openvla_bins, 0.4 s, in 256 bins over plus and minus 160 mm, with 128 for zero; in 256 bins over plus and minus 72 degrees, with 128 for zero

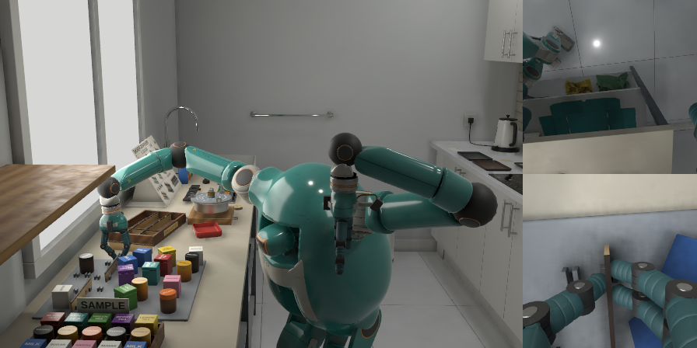R -473 270 1850, 7 97 22, 100 -6 -4, 0, tips 0 -9 145, 12 7 147, -12 7 146. L 177 177 1234, 0 97 23, -19 22 -96, 126, tips 0 75 145, 12 -74 147, -12 -74 147. Base. Camera 722, 0 -97 -23

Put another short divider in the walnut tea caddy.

128 119 126 128 128 128 0 128 133 124 128 124 125 128 123 126 128 128 128 128 128 128 255 128 128 128 128 128 128 128 128 128 128 128 128
